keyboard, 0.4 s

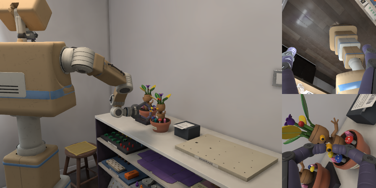R 66 416 1462, 91 10 40, 12 87 -47, 8, tips 0 -12 129, 0 12 130. L -694 60 1494, 0 100 0, 98 0 -18, 126, tips 0 75 146, 0 -74 147. Base. Camera 565, 0 20 98, 100 1 0

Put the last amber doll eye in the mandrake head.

R> d5 r5 w29 i1 l3 x8 index 0 0 -2 L> a1
